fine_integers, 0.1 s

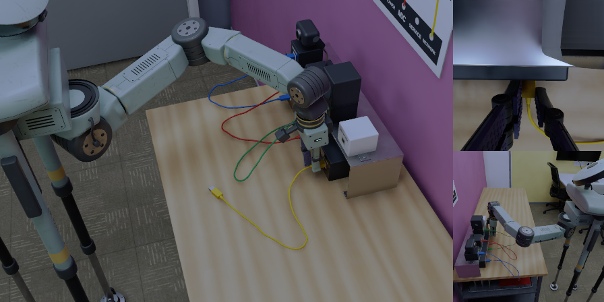R 759 -132 46, 11 1 -99, 2 -100 0, 15. Base. Camera 388 -1043 1081, 12 69 -71, 97 -23 -6
75936,-13158,4583,-31327,-338,-1695,1487,0,0,0

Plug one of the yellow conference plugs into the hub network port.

75846,-13166,4596,-31327,-339,-1694,3106,-4,1,0
